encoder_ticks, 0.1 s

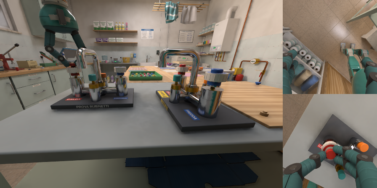R joints 124 51 -97 74 -70 85 -40, 585 -157 999, 2 -5 -100, -7 -100 5, 12, tips 0 -15 145, 12 14 147, -12 15 146. L joints 99 118 -49 124 -56 105 -51, 301 380 1116, 0 0 -100, 0 -100 0, 126, tips 0 75 145, 12 -74 147, -12 -74 147. Torso joints 435. Base. Head -46 20. Camera 168 -67 1012, 65 -68 -34, -72 -70 0
3454,2633,949,2894,1256,3015,1589,12,0,-15,145,12,14,147,-12,15,146,3177,3385,1490,3457,1413,3245,1467,126,0,75,145,12,-74,147,-12,-74,147,435,0,0,2048,1525,2275

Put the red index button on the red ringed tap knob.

3454,2633,950,2894,1256,3015,1589,0,0,-12,144,12,11,146,-12,12,145,3177,3385,1490,3457,1413,3244,1467,126,0,75,145,12,-74,147,-12,-74,147,435,0,0,2048,1526,2275
